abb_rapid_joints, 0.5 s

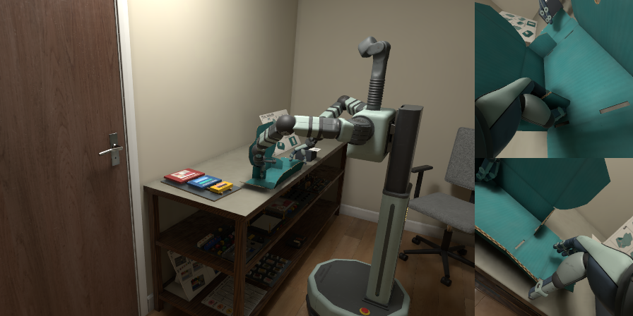R joints 106 45 52 125 40 38 -19, 462 -150 833, 1 19 -98, 100 -1 1, 81, tips 13 -10 103, 18 87 105, 3 89 106, -10 90 102. L joints 98 31 48 79 15 -21 -95, 558 123 793, 0 -1 -100, -38 92 -1, 0, tips 15 -26 103, 17 -36 103, 4 -35 103, -10 -35 101. Torso joints 698. Base. Camera -232 1632 1413, 51 -81 -29, -84 -54 2
T_ROB_R: MoveAbsJ [106.4,45.1,52.1,125.1,39.9,38.0,-19.2], vmax, fine, tool0;
T_ROB_R: g_MoveTo 80.6;
T_ROB_R: Set_thumb [12.5,-10.1,103.3];
T_ROB_R: Set_index [18.1,87.5,104.8];
T_ROB_R: Set_middle [3.4,89.4,105.6];
T_ROB_R: Set_ring [-10.4,90.2,102.3];
T_ROB_L: MoveAbsJ [97.7,30.7,47.9,79.0,14.9,-21.3,-95.4], vmax, fine, tool0;
T_ROB_L: g_MoveTo 0.0;
T_ROB_L: Set_thumb [14.8,-26.4,102.8];
T_ROB_L: Set_index [17.1,-35.5,103.0];
T_ROB_L: Set_middle [3.6,-34.9,103.4];
T_ROB_L: Set_ring [-9.8,-34.7,100.8];
Set_torso [698.0];
Set_base [0.0,0.0,0.0];

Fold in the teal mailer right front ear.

T_ROB_R: MoveAbsJ [106.3,42.4,52.7,123.7,41.4,37.3,-16.9], vmax, fine, tool0;
T_ROB_R: g_MoveTo 80.2;
T_ROB_R: Set_thumb [12.3,-10.3,103.6];
T_ROB_R: Set_index [18.8,88.8,104.2];
T_ROB_R: Set_middle [3.4,89.3,105.6];
T_ROB_R: Set_ring [-10.4,89.6,102.4];
T_ROB_L: MoveAbsJ [96.5,30.5,47.7,78.5,14.6,-21.2,-95.6], vmax, fine, tool0;
T_ROB_L: Set_thumb [18.0,-61.3,83.2];
T_ROB_L: Set_index [14.2,-15.1,88.9];
T_ROB_L: Set_middle [5.4,-25.1,96.8];
T_ROB_L: Set_ring [-9.0,-32.2,99.3];
